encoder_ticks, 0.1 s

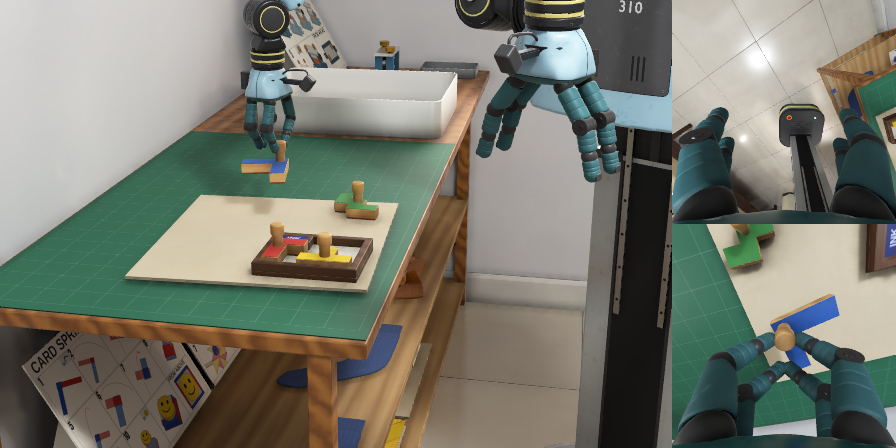R joints 11 131 -58 108 129 -46 -42, 258 -574 139, 0 0 -100, 95 30 0, 15, tips 19 -15 130, 19 17 130, -19 6 130, -19 -4 131. L joints 114 31 -101 74 -71 97 -48, 541 172 320, 0 0 -100, 0 -100 0, 112, tips 19 66 131, 19 -66 131, -19 -66 131, -19 66 131. Torso joints 669. Base. Camera 1440 736 624, -67 -66 -34, -69 72 -1
2174,3543,1393,3280,3519,1529,1574,15,19,-15,130,19,17,130,-19,6,130,-19,-4,131,3348,2406,899,2895,1244,3157,1504,112,19,66,131,19,-66,131,-19,-66,131,-19,66,131,669,0,0,2048

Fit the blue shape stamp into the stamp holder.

2169,3551,1402,3296,3517,1533,1594,0,19,0,124,19,-6,120,-19,-16,118,-19,18,117,3348,2407,899,2895,1244,3157,1504,112,19,66,131,19,-66,131,-19,-66,131,-19,66,131,669,0,0,2048
